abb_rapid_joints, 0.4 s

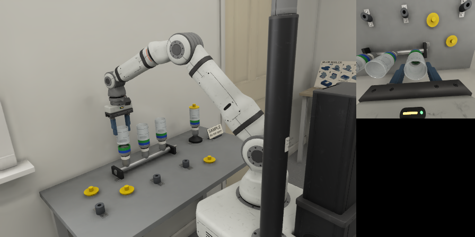R joints -20 36 78 0 66 12, 643 211 207, 0 0 -100, -15 99 0, 55. Torso joints 476. Base. Camera -382 613 585, 78 -54 -30, -58 -81 -6
MoveAbsJ [-19.9,36.3,77.7,-0.2,66.1,11.6], vmax, fine, tool0;
g_MoveTo 54.8;
Set_torso [476.1];
Set_base [0.0,0.0,0.0];

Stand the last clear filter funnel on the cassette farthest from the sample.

MoveAbsJ [-19.9,37.1,79.1,-0.2,63.9,11.6], vmax, fine, tool0;
g_MoveTo 52.3;
Set_base [-0.1,0.0,0.0];
